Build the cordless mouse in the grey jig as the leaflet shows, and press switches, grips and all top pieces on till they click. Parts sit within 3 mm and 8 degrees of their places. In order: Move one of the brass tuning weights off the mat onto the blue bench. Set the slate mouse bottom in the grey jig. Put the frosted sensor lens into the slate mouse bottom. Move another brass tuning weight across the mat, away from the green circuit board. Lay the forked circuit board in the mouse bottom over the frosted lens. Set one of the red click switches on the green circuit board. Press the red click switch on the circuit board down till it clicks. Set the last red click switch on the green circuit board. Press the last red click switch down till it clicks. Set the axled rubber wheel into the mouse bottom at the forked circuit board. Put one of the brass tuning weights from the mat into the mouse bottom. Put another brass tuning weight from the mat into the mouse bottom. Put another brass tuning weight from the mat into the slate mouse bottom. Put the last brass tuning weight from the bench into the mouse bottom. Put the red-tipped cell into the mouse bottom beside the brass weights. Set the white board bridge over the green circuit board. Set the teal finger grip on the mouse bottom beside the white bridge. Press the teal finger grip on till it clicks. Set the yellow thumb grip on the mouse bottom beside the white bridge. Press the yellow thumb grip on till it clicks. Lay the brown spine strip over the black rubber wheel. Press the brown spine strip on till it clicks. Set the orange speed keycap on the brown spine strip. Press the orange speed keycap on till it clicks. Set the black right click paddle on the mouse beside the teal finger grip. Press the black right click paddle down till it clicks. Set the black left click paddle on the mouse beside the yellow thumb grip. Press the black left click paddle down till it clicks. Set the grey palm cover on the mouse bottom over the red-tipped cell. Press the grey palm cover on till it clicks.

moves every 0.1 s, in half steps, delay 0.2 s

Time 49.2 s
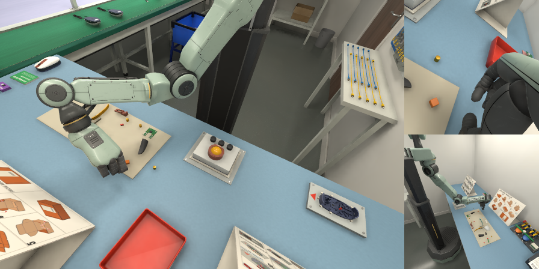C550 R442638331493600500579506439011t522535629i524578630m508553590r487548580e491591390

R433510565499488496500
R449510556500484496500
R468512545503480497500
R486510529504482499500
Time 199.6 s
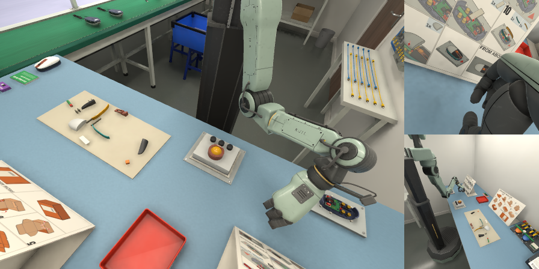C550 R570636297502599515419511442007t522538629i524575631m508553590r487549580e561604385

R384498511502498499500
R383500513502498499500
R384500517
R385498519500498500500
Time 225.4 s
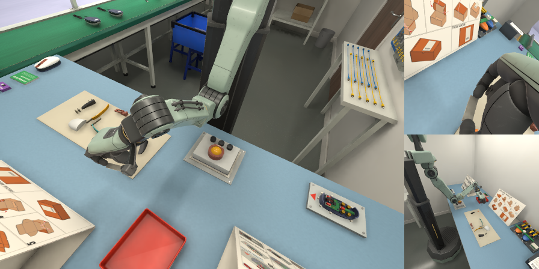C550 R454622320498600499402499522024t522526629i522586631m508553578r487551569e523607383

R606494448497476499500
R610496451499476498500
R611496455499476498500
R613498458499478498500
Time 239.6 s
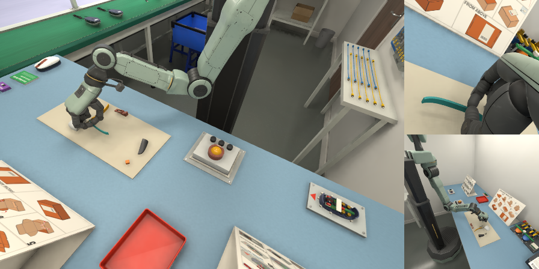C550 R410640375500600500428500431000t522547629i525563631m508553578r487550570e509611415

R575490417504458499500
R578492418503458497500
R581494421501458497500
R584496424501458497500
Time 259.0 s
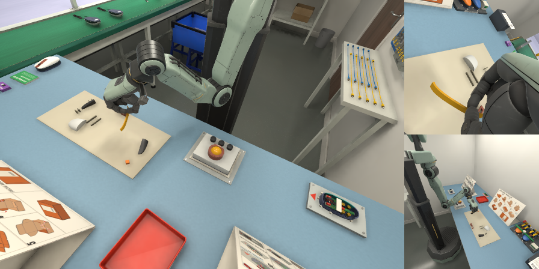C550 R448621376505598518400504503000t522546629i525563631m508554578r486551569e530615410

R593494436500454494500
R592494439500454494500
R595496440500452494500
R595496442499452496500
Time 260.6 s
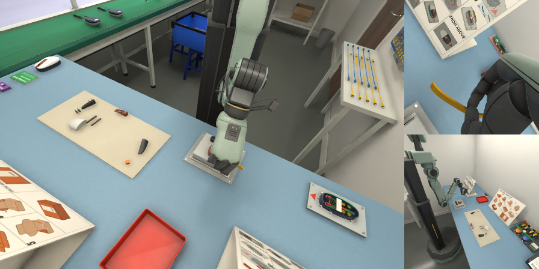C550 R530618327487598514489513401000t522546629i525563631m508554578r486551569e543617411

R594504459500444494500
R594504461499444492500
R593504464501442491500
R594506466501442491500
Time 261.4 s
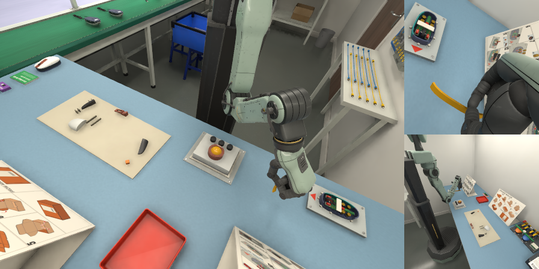C550 R572620310487599505569512428000t522546629i525563631m508554578r486551569e548613392

R591508475503440490500
R589510476501438491500
R588510479502438493500
R588512483503438492500
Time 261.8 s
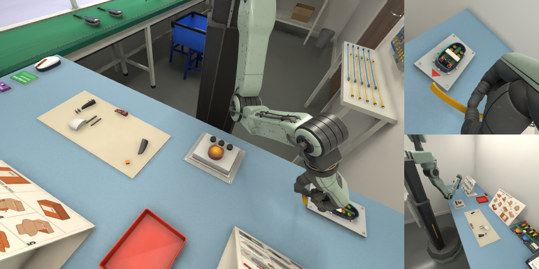C550 R592621305490599503594510466000t522546629i525563631m508554578r486551569e553608379

R586514484503436492500
R581514488502436493500
R576514492502440495500
R567516495502444495500
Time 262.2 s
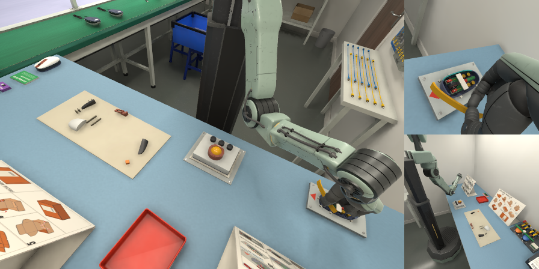C550 R609624301493600501599507508000t522546629i525563631m508554578r486551569e562599366

R558516499502448495500
R552516501503450497500
R545518504501454497500
R538522509501456497500
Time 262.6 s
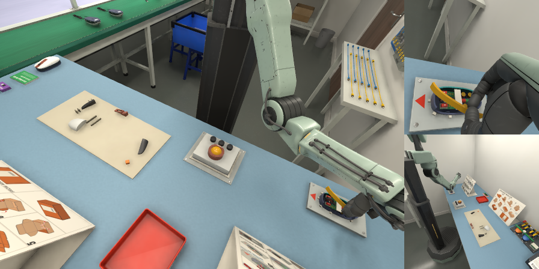C550 R626628300496600501583502555000t522546629i525563631m508554578r486551569e573587355

R533526513501458497500
R521528515501464497500
R507530517500474500500
R501518513500486500500
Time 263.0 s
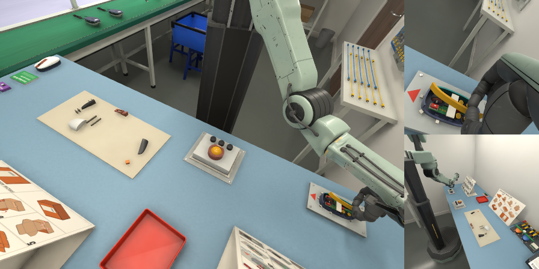C550 R635633302497600502559500581000t522546629i525563631m508554578r486551569e583575349

hold
R498500501
R499500498500500500500
R499500498
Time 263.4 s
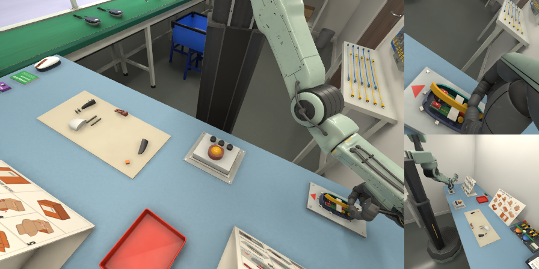C550 R636637304497600502548499587000t522546629i525563631m508554578r486551569e586573348

hold
hold
B506500500
B514500500
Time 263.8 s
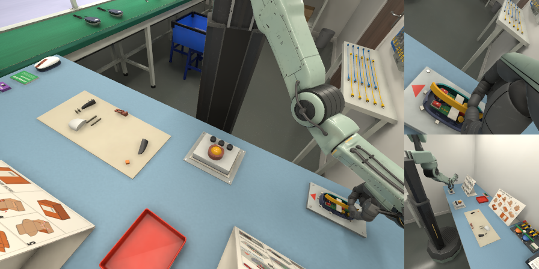C550 R636637304497600502548499588000t522546629i525563631m508554578r486551569e586573348

B516500500
B509500499
hold
hold
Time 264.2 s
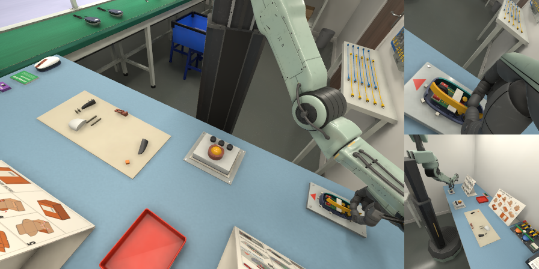C550 R636637299497600502548500588000t522546629i525563631m508554578r486551569e585573344

hold
hold
hold
hold
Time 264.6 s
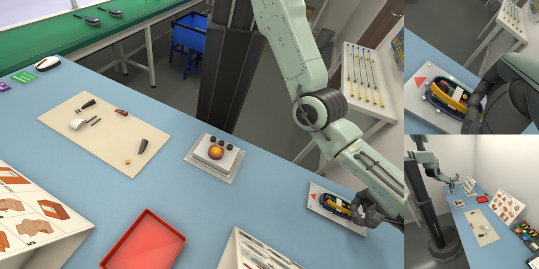C550 R635637299497600502549500587000t522546629i525563631m508554578r486551569e585573343

hold
hold
hold
R499512498504500499500
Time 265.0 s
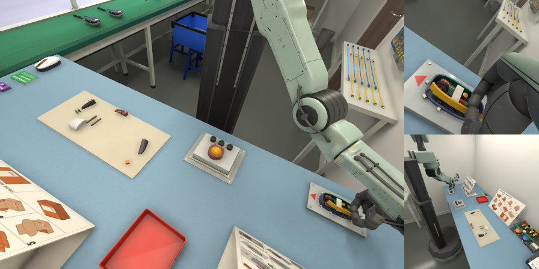C550 R635637299497600502549499587000t522546629i525563631m508554578r486551569e585573343

R500522500506500498500
R501522502507500495500
R501520502505500496500
R498520501504500499500
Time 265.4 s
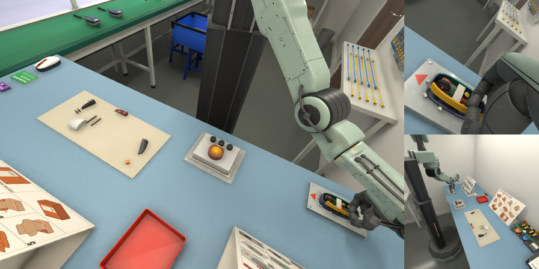C550 R635640299498600505549497587000t522546629i525563631m508554578r486551569e586570341

R500514500
R500510500
R501506502
R501502502
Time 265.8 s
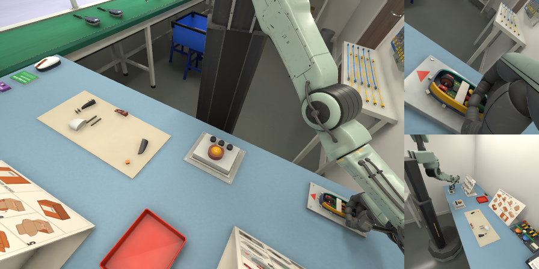C550 R635644299500600508548493587000t522546629i525563631m508554578r486551569e586565338

R501502502
hold
hold
Rt501504498i500497499
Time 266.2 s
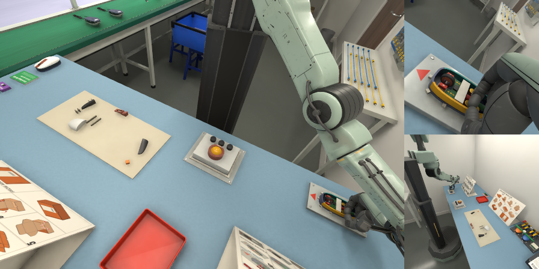C550 R636645300500600508548493587000t522546629i525563631m508554578r486551569e587565338

Rt500501499i500499499
Rt500499500i500501500
hold
Rt500498500i500503500m500500502r500499502
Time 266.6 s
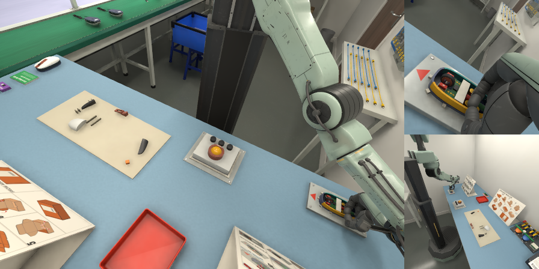C550 R636645300500600508548493587000t522546629i525563631m508554578r486551569e587565338

Rt500495500i499507500m500499506r500498505
Rt500494500i499508500m500500505r500499506
Rt500496500m500500506r501499507
Rt500499500m500500503r501500505
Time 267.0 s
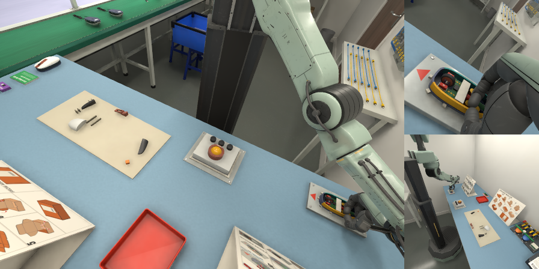C550 R636645300500600508548493587000t522543629i525566631m508553581r486549571e587565338

Rt500501500i500501499m499500503r500500504
Rm499500502r500500502
R500496500m500500502
R500492500m500500502
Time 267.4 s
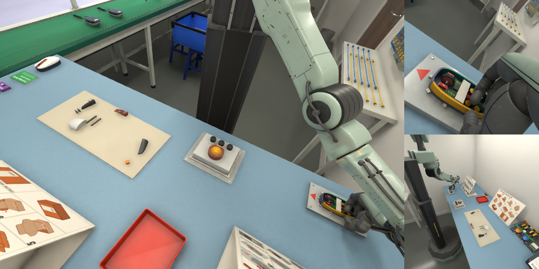C550 R636645300500600508548493587004t522540629i524572631m508553586r487549578e587565338

R500490500
R500490500499502498500t500502500i500499500m500499502
R499494498495508498500t500505500i500495500
R499496498490512497500
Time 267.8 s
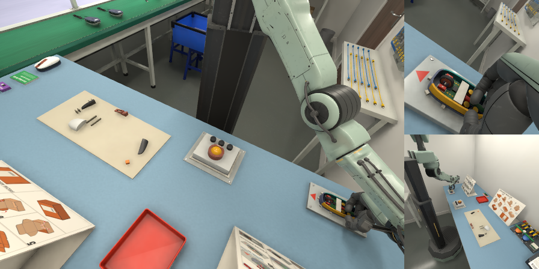C550 R636644300500600508548493587003t522541629i524572630m508553588r487549579e586566339

R499496498490514497500t500504500i500495500
R499496496490516495500t500503500i500495500
R500498496492512497500t500503500i500495500
Rt500504500
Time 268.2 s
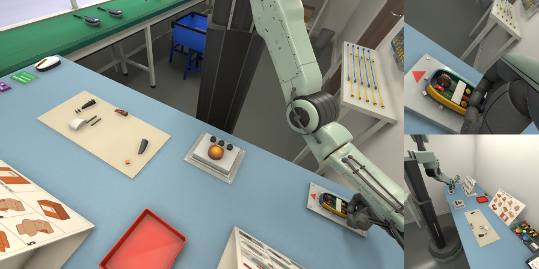C550 R636642299502600502555497583000t522545629i524568631m508552590r487549579e582577345

Rt500500499i500499499
Rt501502499i501497499m500500498r500500498
Rm500500496r500500497
R498504501t501503499i501497499r500500496
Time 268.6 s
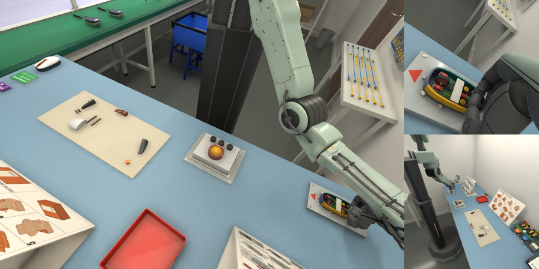C550 R636642298504600498560499580000t522548629i525564631m508552590r487549579e580581348

R498512501t500502499i500498499m500500496r500500497
R498516501m500500497r500501497
R499516498498502501500m500500497
R499516498
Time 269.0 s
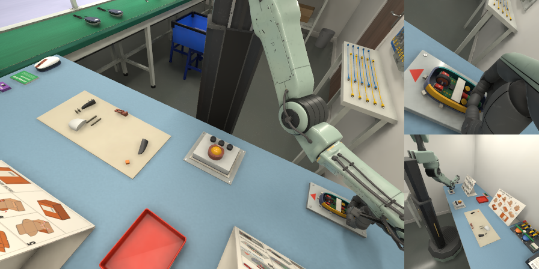C550 R636643298504600498559499580000t522548629i526563631m508552585r487549575e580581347

R500520500500500500500
R500524500
R497528499i500500501
R497528499
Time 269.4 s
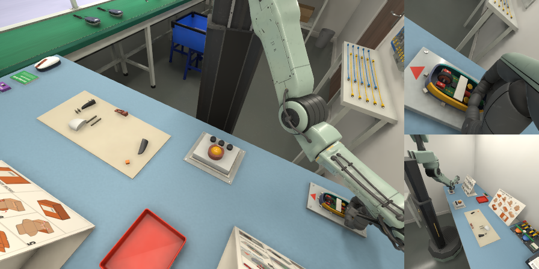C550 R636645298503600498560500580000t522548628i526562629m508552583r487550574e580581347

Rt501504500i500497502m500501498r500500498
R497518499i500497502m500501497r500501497
R497506499
R497498499m500500498r500501498
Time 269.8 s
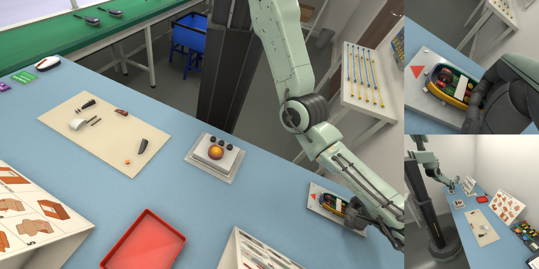C550 R636645298504600498560500580000t522548627i526563627m508552582r487550573e581580347

R497490499t500504499m500500498
R498486501r500500499
R500484500
R501490502500498500500
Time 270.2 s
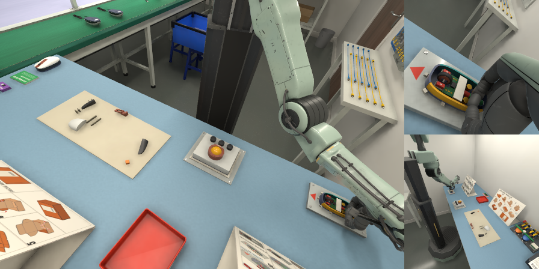C550 R636644298503600498560500580000t522548629i525563630m508553579r487551570e580581348

hold
hold
R499506498t501502498i500498499
R499512498t501502499m500500501r500500501
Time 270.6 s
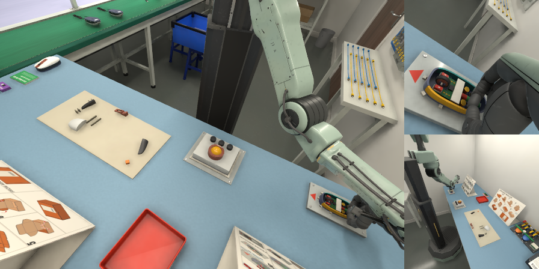C550 R636642298503600498559500581000t522548629i525563630m508553578r487551570e580581348

R500518500t500501499i500499500m500500502r500499502
R500520500m500500503r500499502
R500520500r500499502
R498526501t501502499m500500502
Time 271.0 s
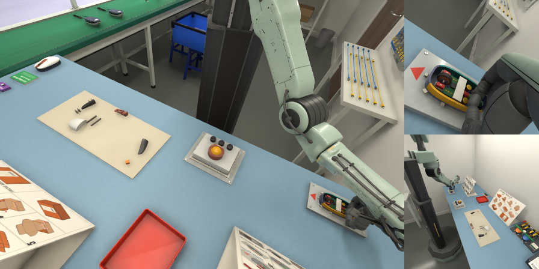C550 R636644298503600498559500581000t522548629i525563630m508553578r487551570e580581347

R497532499500502500500i500500501
R497536499
R497536499500500500500t500502500
R496532500t500501500i500500504
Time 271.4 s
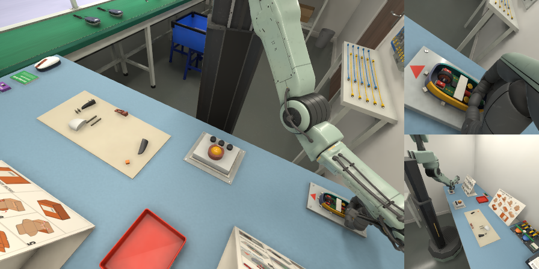C550 R636645298504600498560500580000t522547628i526562627m508553582r487549572e581580347

R496518500
R496504500
R496494500
R496486501i499501502
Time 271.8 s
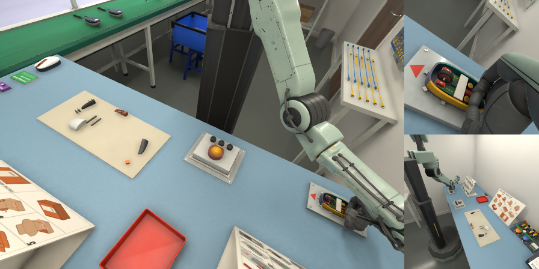C550 R636646298504600498560500580000t522547627i526562626m508553582r487549572e581580347

R498482501
R500484500
Ri500499500
hold
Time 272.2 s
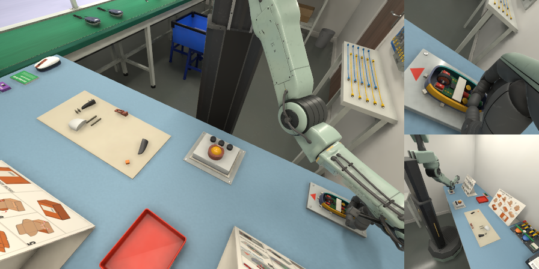C550 R636643298504600498560500580000t522547628i526563630m508553582r487549572e580582348

Rt500502499
Rt500502500
R500496500r500500501
R498476501500504500500t501499500i500503501m500500502r500500502
R491454499499512498500t501493500i499509501m500499504r500499505
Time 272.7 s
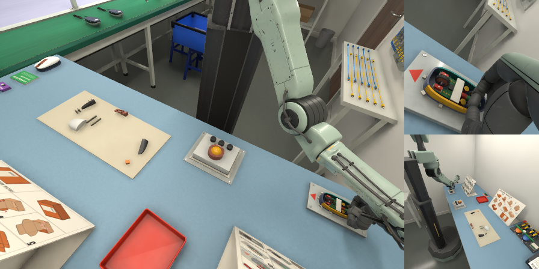C550 R636642298504600498560500580000t522547628i525563630m508553582r487549572e580581348

R472456500499524498500t500489502i498512501m500499505r500499506
R454466503500534500500t500491500i498510500m500500506
R446470506500538500500t500495500
R436472508502542499500r500500501
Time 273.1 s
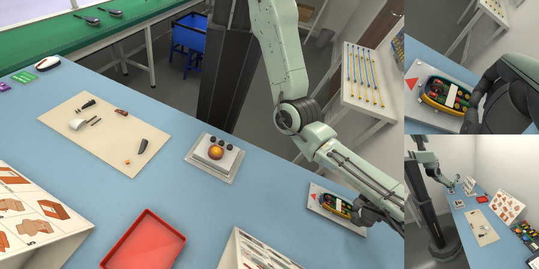C550 R634635298504600497565500576000t522543628i525569631m508552585r487549576e577586350

R426478509502546499500
R414480512502550499500
R405482515503552501500
R400484518503554501500
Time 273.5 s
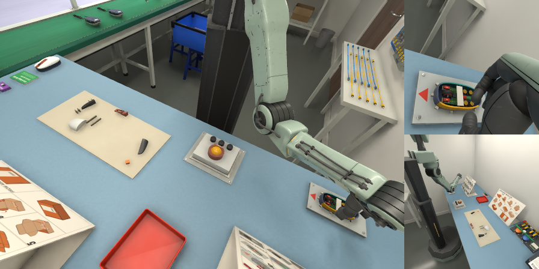C550 R619628299504600495587499549009t522536629i523576631m508553590r487548580e565597359

R397488521503554501500
R395488523503552501500
R394490526501552502500
R392492527501552502500
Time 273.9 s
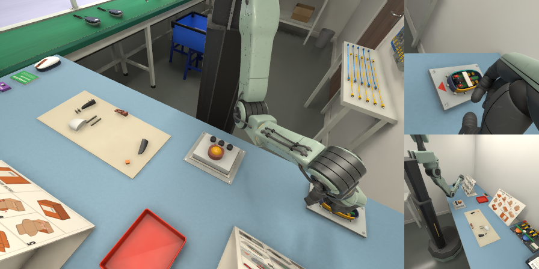C550 R598624303502600495599498511009t522536629i523577631m508553590r487548580e553607372

R393494529503550501500
R395494532503548501500
R393496535503546501500
R392496538503546501500
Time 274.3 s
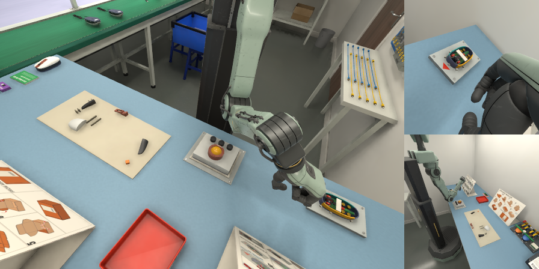C550 R577622308501600495597498477009t522536629i523577631m508553590r487548580e544613386

R393498539503546503500
R393498544503546503500
R393500546503544501500
R394500548503542501500
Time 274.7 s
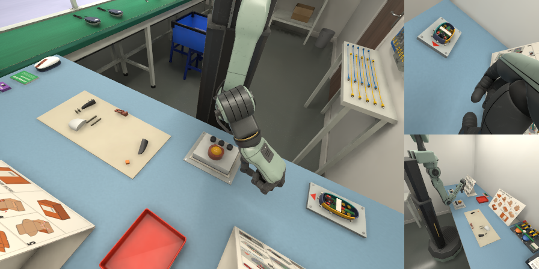C550 R551620317500600496580498440009t522536629i523577631m508553590r487548580e540616399

R395500549503542501500
R395502551503542501500
R396502553503542501500
R398502557503540503500
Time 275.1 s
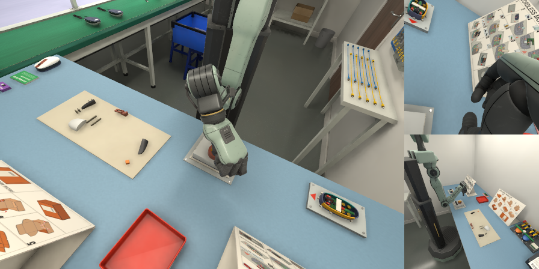C550 R528620327500600497557498418009t522536629i523577631m508553590r487548580e540617409

R397504561503540503500
R397506561503540501500
R398506563503538501500
R401506566503536501500
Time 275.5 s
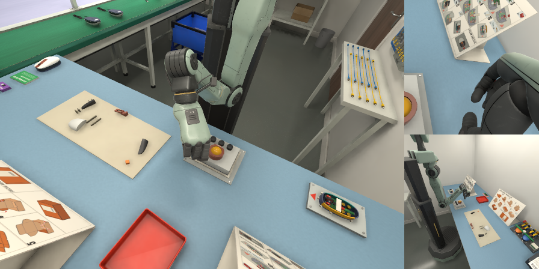C550 R505620340500600498529498404009t522536629i523577631m508553590r487548580e541617414

R402506568503536501500
R401508571504536500500
R403510572504534500500
R405512576503534501500
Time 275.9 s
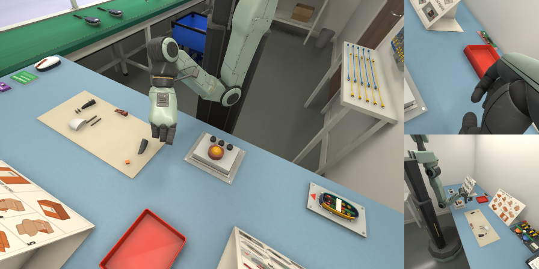C550 R484621354501600498501498400009t522536629i523577631m508553590r487548580e539617414

R406512577503532501500
R409514580503530501500
R410518582503530501500
R412522582503528501500
